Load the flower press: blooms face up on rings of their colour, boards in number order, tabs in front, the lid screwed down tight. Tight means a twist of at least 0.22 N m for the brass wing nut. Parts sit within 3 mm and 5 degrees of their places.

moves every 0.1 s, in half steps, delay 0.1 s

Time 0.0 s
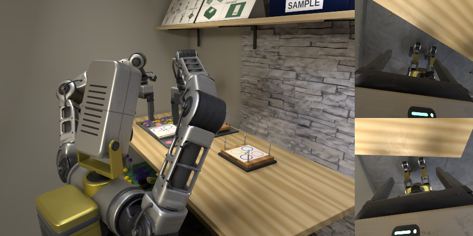C517 R506574469500600500567500426110e513542401 L462579519500600500567500426110e396552517

hold
R500496500 L500496500
R500488500e500488500 L500488500e500488500
R500476500e500474500 L500476500e500474500
R500464500e500462500 L500464500e500462500
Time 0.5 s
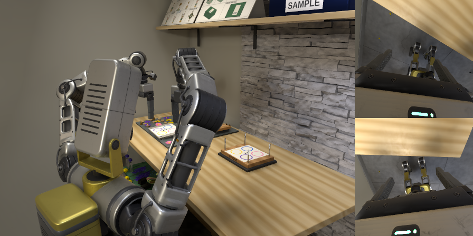C517 R507572469500600500567500426110e513540401 L462576519500600500567500426110e396549517

R500456500e500458502 L500454500e502458500
R500446500e498456504 L500446500e504454498
R500450500e498456502 L500450500e502456498
R500458500e500458500 L500458500e500458500
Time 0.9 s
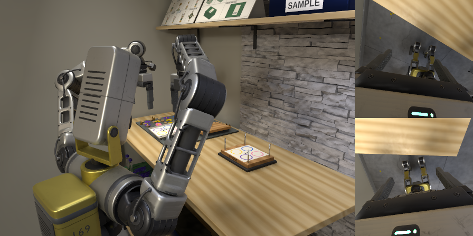C517 R507561469500600500567500426110e512531401 L462565519500600500567500426110e396539517

R500460500e500458500 L500460500e500458500
R500458500e500458500 L500460500e500458500
R500458500e500458500 L500458500e500458500
R500458500e500458500 L500458500e500458500
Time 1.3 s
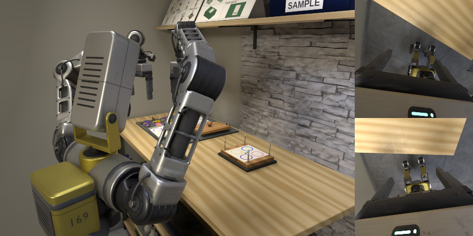C517 R507552469500600500567500426110e512521401 L462556519500600500567500426110e396530517

R500458500e500458500 L500458500e500458500
R500460500e500458500 L500458500e500458500
R500462500e502458500 L500460500e500460500
R500460500e502458500 L500460500e500460500
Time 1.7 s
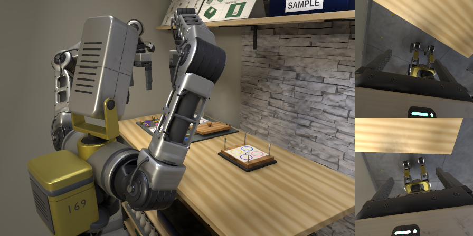C517 R507543469500600500567500426110e512512401 L462547519500600500567500426110e396521517

R500458500e500458500 L500460500e500458500
R500458500e500458500 L500458500e500458500
R500460500e500458500 L500460500e498460500
R500468500e502460498 L500468500e496462502
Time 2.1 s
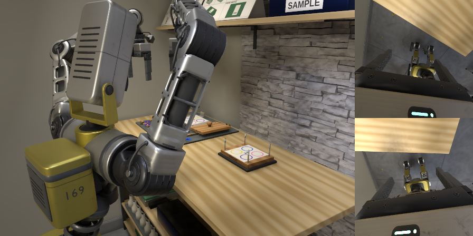C517 R506534469500600500567500426110e512504401 L462538519500600500567500426110e396512517

R500480500e504468496 L500482500e496472504
L500492500
hold
hold
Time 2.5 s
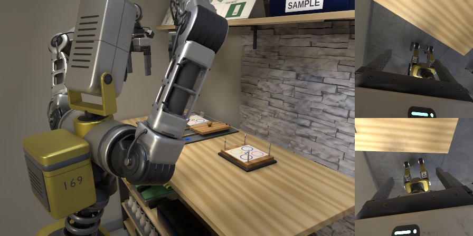C517 R506532469500600500567500426110e513500400 L462536519500600500567500426110e396509517

hold
hold
B500500498
B500500494
L500500500 B501500488
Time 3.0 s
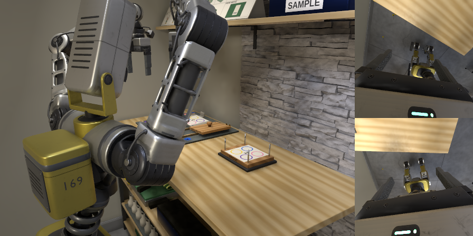C517 R507532469500600500567500426110e513500400 L463536519500600500567500425110e396509518

B501500482
B501500475
B501500469
B502500463
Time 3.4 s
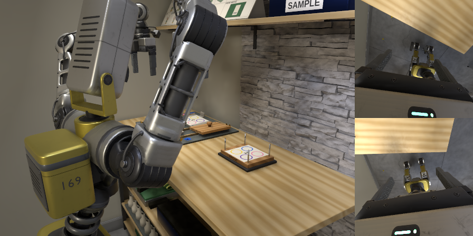C517 R510532464500600500561500421110e511500395 L470536517500600500561500421110e404509520

L502500500 B503500458
B503500453
R502500498 B503500448
L500498498 B503500443
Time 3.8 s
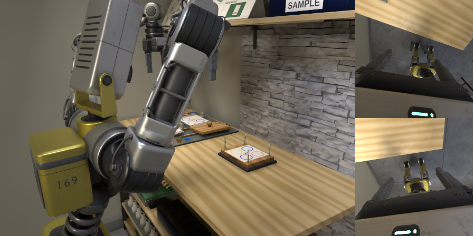C517 R516532454500600500550500413110e508500385 L484536512500600500550500413110e419509525

B503500438
B503499434
B503499430
B504500426
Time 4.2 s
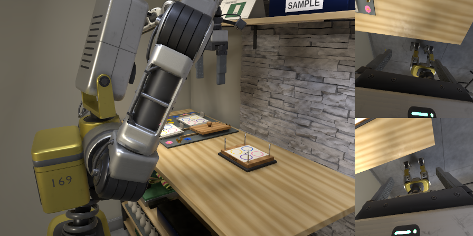C517 R522532438500600500532500405110e500500372 L502536501500600500532500405110e440509526

B504500423
B504500421
B504500418
L500500498 B504500416
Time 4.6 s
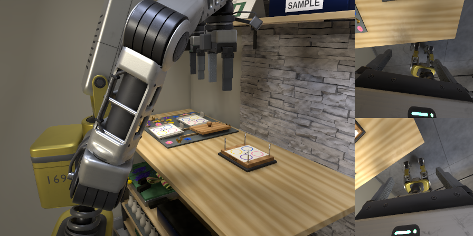C517 R525532418500600500509500400110e488500360 L520536485500600500509500400110e466509523

B504499415
B505499414
B505500414
B504500413
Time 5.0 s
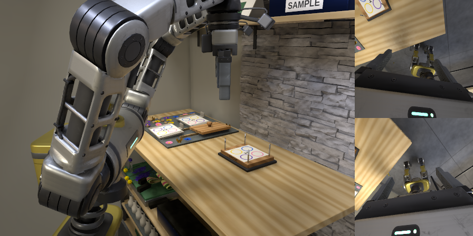C517 R523532396501600500483500401110e472500349 L535536462500600500483500401110e493509513

B504500414
B504499414
B504499416
B504500418
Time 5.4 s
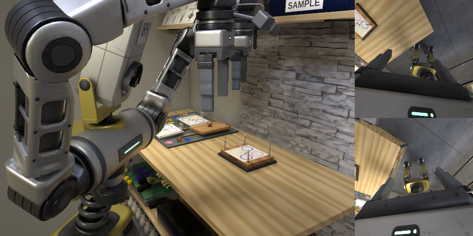C517 R515532376500600500459500409110e454500343 L543536436500600500459500409110e515509497

B504500420
B504500422
B504500425
B504500428
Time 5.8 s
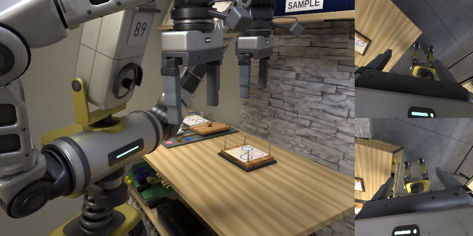C517 R503532360501600500439500421110e437500342 L545536412500600500439500421110e532509477

B504500432
B503500436
B503500441
B503499446
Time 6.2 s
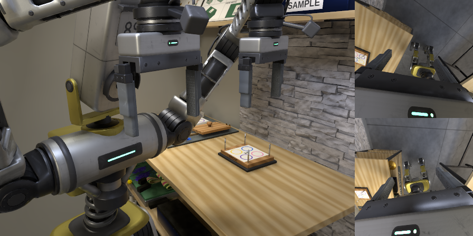C517 R491532349500600500425500434110e423500344 L542536392500600500424500435110e542509458

B503500450
B502500455
B502500461
B502500467
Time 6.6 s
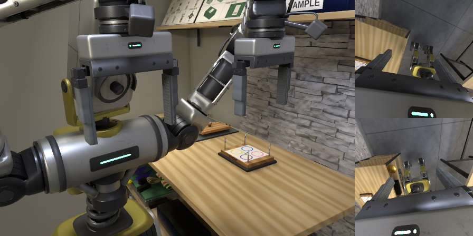C517 R481532342500600500416500445110e413500347 L538536378500600500416500445110e547509444

L500500502 B501500473
R502500502 L502500502 B501500479
B501500485
B501500491
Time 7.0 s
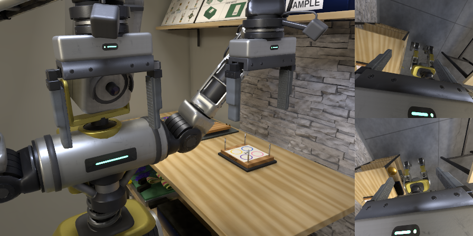C517 R476532340500600500413500451110e408500349 L535536372500600500413500451110e549509437

hold
hold
hold
hold
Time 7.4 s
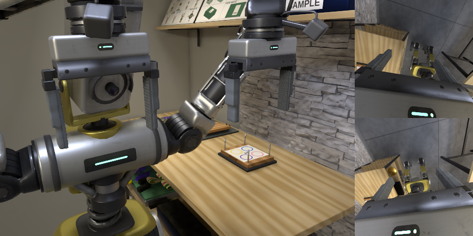C517 R476532340500600500413500451110e408500349 L535536371500600500412500452110e549509436

hold
B499500500
B493500500
B484500499
B474500498
B464500498
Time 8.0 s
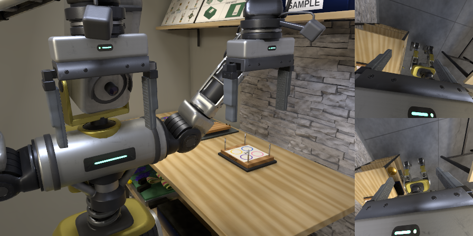C517 R474532343500600500412500452110e405500355 L533536374500600500412500452110e546509441

B455500498
B447500497
B441500497
B437500497
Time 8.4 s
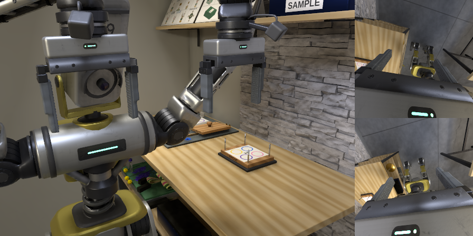C517 R464532361500600500412500452110e394500374 L523536392500600500412500452110e536509460

B433500497
B431501496
B431501496
B432500496
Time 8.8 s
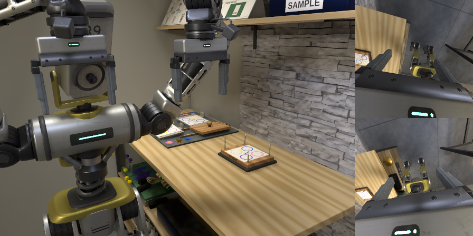C517 R449532386500600500412500453110e380500401 L509536417500600500412500453110e522509484

B435500497
B439500497
B445500497
B452500498
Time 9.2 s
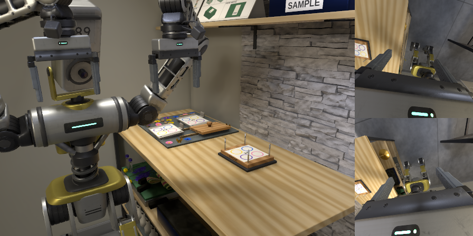C517 R436532411500600499411500454110e367500424 L495536440500600500411500454110e510509507

B460500498
B469500498
B478500499
B489500500
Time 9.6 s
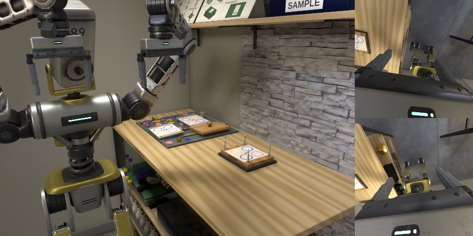C517 R428532425500600499411500455110e360500437 L488536454500600500411500455110e504509519

B495500500
B492500500
B482500500
B470500500
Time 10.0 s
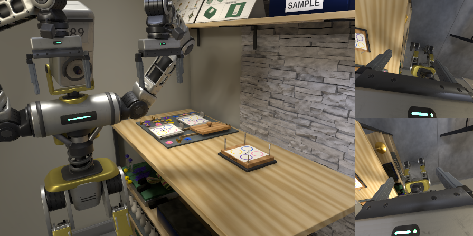C517 R427532427500600500411500455110e358500441 L487536457500600500411500455110e502509523

B460500500
B452500501
B446500501
B441500501
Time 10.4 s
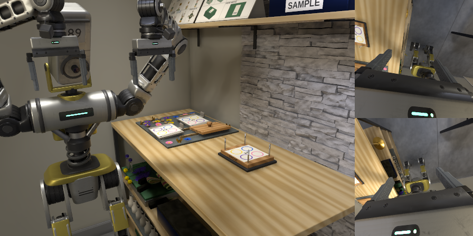C517 R419532443500600500411500454110e349500458 L478536473500600500411500455110e493509541

B436500501
B432500501
B431500501
B431500501
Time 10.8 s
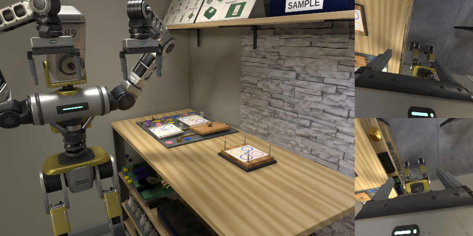C517 R406532469500600500411500454110e337500484 L466536498500600500411500454110e480509566

B433500501
B435500501
B440500501
B445500501
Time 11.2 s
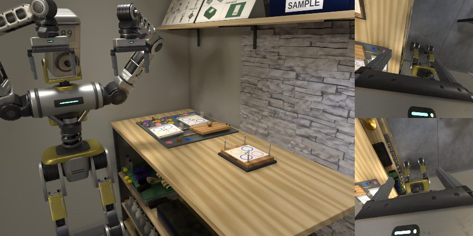C517 R393532494500600500411500454110e324500509 L453536524500600500411500454110e467509592

B452500500
B460500500
B469500500
B479500501
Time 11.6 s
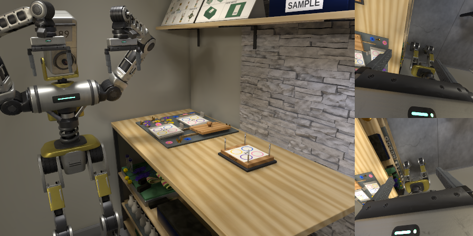C517 R384532512500600499411500454110e316500524 L444536542500600500411500454110e459509608

B489500500
hold
hold
hold
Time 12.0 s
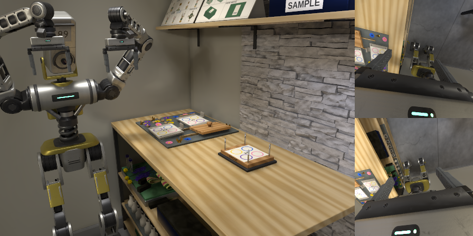C517 R382532516500600500411500454110e315500527 L442536545500600500411500454110e458509610

hold
hold
hold
L500500498500502500500
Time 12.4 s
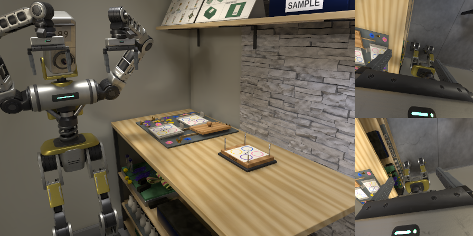C517 R382532515500600500411500454110e315500527 L442536545500600500411500454110e458509610

L498500498500504500500
L494498496498506498500
L492498494498508498500
L490498492498512496500e504504490
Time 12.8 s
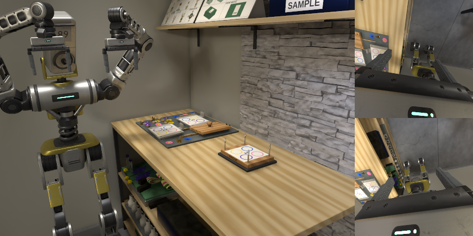C517 R382532515500600500411500454110e315500527 L441535545501600499410500457110e457509609

L488498491496516496500e505506488
L486498489496518496500e504504488
L484496489494520496500e504502488
L479494487494522496500e503504486
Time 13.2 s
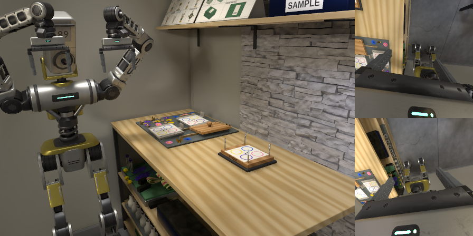C517 R382532516500600500411500454110e315500527 L438535543503600496405502468110e458510607

L477494485494526494500e503504482
L475494485494528494500e503506480
L473492485492530494500e505506480
L471490483490532494500e505508480
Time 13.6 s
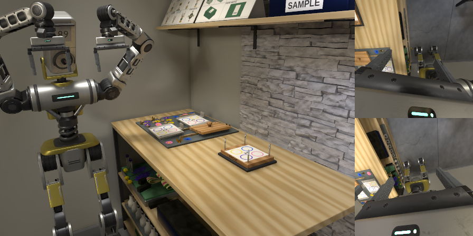C517 R382532515500600500411500454110e315500527 L433534540506599490401504487110e459511603

L469488483488534495500e505508478
L467488483488536495500e505510478
L465486483486538495500e507510476
L465482485486540495500e507512474
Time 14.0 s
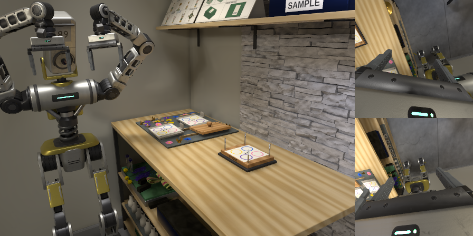C517 R382532515500600500411500454110e315500527 L427531536506598480401509513110e460513598

L463480487484542495500e507514472
L463478487482542495500e507516472
L464474489480542495500e507518472
L464470491478542497500e507520472
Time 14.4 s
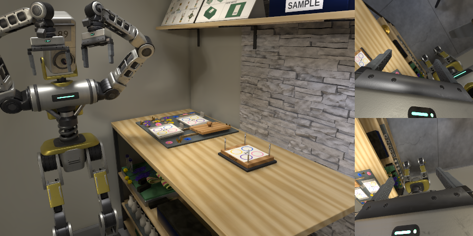C517 R382532515500600500411500454110e315500527 L419526533502594466410517541110e461516592

L466466493476542497500e509522472
L468464495474542497500e511524470
L472460499470542499500e511526470
L476456503468542499500e511530472
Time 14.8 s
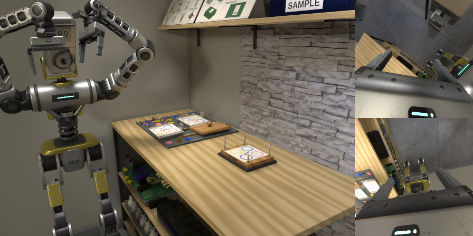C517 R382532516500600500411500454110e315499527 L412519532491586450427528562110e463521585

L482452505466540501500e509530472
L488448508466536501500e509532472
L498446510464534503500e509534472
L507444514460532506500e511538472
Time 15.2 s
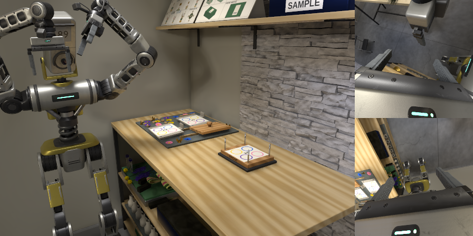C517 R382532515500600500411500454110e315500527 L408508533474571435447545571110e465527579

L517442517458530506500e511540474
L527440519456524508500e509540476
L539442520456520510500e509542476
L551444522456516512500e509546476
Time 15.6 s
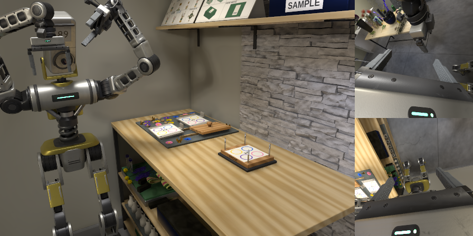C517 R382532516500600500411500454110e315500527 L413496537456547423458565564110e467536574

L565448525454512512500e509548480
L579454527455508514500e507552480
L591462528455502516500e505552480
L603472528457496518500e505554482
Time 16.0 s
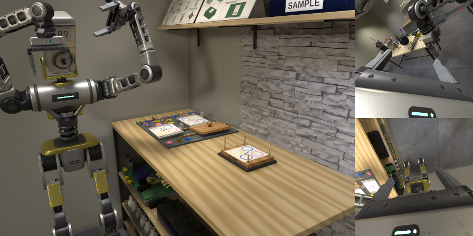C517 R382532515500600500411500454110e315500527 L428485543447515417455579543110e469547569

L613482529459492520500e505552488
L623494531461488520500e504556488
L629508531463482522500e502556490
L635522532467478523500e500560490
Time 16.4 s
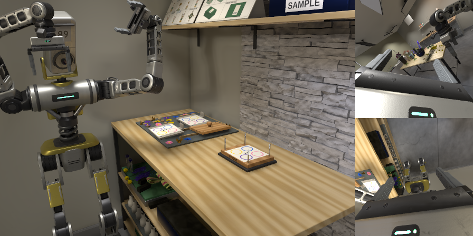C517 R382532516500600500411500454110e315500527 L453482549453481414442580514110e470559567

L646536536471472527500e500556494
L662544537475462533500e498548496
L670546533486452541500e498530498
L657540530496452546500e500506500
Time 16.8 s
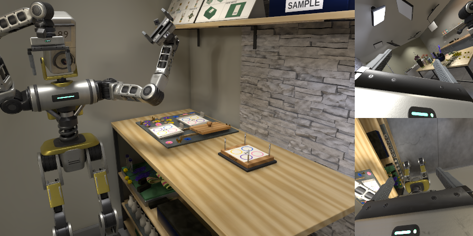C517 R383532516500600500411500454110e315499527 L486490557481456412426565483110e470569566

L635534528502454548500e502494502
L619534529506458548500e500484498
L611542533506462548500e500482498
L602550538506464546500e500484498
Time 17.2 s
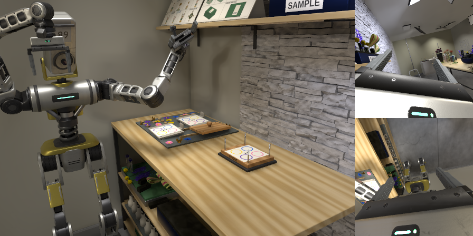C517 R382532515500600500411500454110e315500527 L515499563525459412418539458110e469567565

Re498496498 L594558540506466546500e500486500
L584564543508470546500e500484502
L574570543508472544500e498484498
L564572543508472544500e498488498
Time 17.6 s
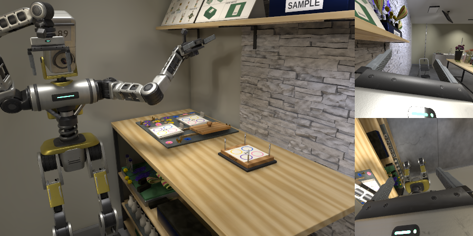C517 R382532515500600500411500454110e315500527 L534512572556477420421514440110e470564566

L552574540508474542500e498488498
L544578540508478542500e498490498
L536580539508480540500e500486502
L528578537508482538500e500486502
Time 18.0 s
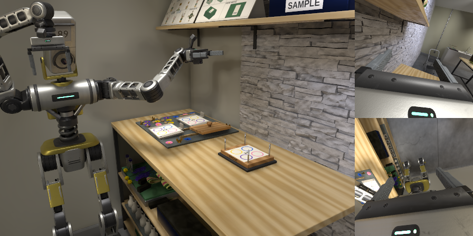C517 R382532515500600500411500454110e315500527 L545529581573500431431495428110e469561566

L519574533507484536500e498492498
L513572531509484534500e500488502
L509570530509486534500e498492498
L503564526507488532500e498492498
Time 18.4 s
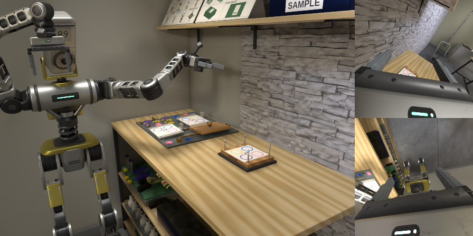C517 R382532516500600500411500454110e315500527 L549545588577524441444483419110e469559566

L499560524507490530500e500490502
L495554520507492526500e500492502
L493550518507492524500e500492502
L493546516505494522500e498494498
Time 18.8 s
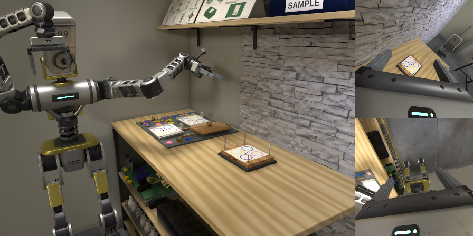C517 R382532515500600500411500454110e315500527 L548557593574542448454476415110e469558566

L493538514505494520500e500498500
L491534514505496518500e502496504
L491530512505496516500e498496498
L492522508502496512500e498496498
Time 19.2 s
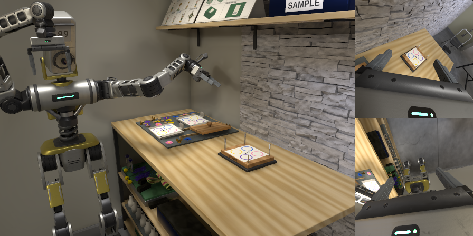C517 R382532515500600500411500454110e315500527 L546565596569554452461473412110e469557566

L494516506502498508500e500498500
L496514504502498506500e498498498
L498510504502500506500
L498504502
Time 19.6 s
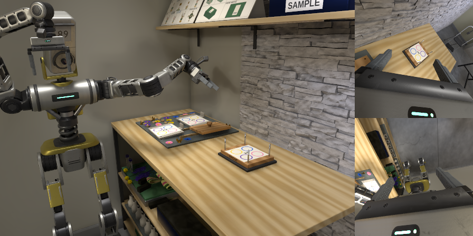C517 R382532516500600500411500454110e315500527 L545569597567559455464472411110e469556566

hold
hold
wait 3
L500500498
hold
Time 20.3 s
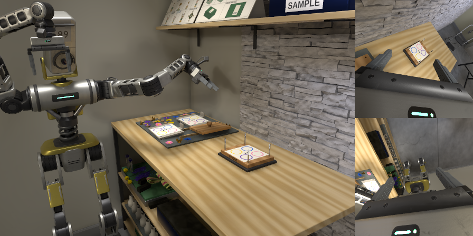C517 R382532516500600500411500454110e315500527 L545569598566560454464472411110e469556566

hold
hold
L493514536500488510460
L485530577499478522460e517486527
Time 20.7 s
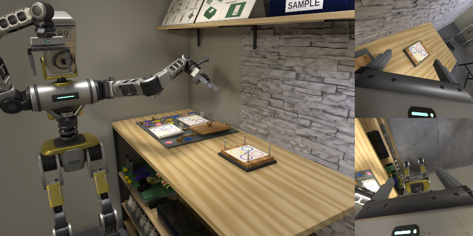C517 R382532515500600500411500454110e315500527 L545570600566562457467471410089e470556567

L479544611499468532460e526480543
L473550629501460536476e532490555
L472554637503456536500
L472554639505454534500
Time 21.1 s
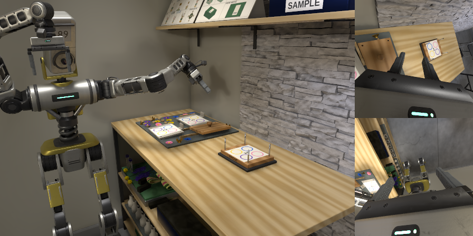C517 R382532515500600500411500454110e315500527 L539580626558577474501468405046e476555578

L470552639505450532500
L470552639507450528500
L470550639509448524500
L472548635511450520500
